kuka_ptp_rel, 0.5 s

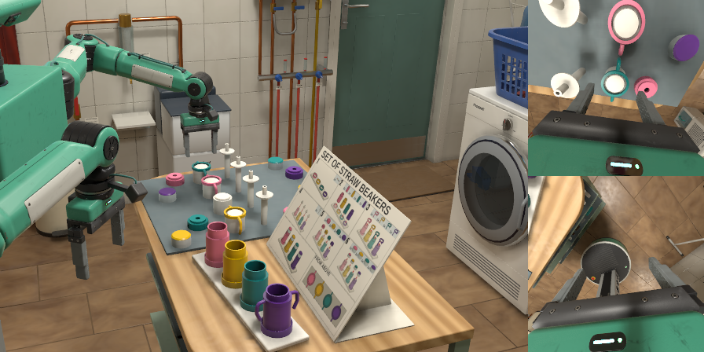R joints 99 68 -81 140 -74 99 -94, 362 -267 270, 0 0 -100, -21 -98 0, 110. L joints 83 103 -95 110 87 -78 124, 368 614 111, 1 0 -100, -90 -44 -1, 74. Torso joints 649. Base. Camera 736 -1224 873, -8 91 -41, 99 10 2

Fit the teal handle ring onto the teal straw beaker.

L: PTP_REL {A1 -1.19, A2 -0.34, A3 -1.35, A4 -0.75, A5 -0.48, A6 2.42, A7 0.18}
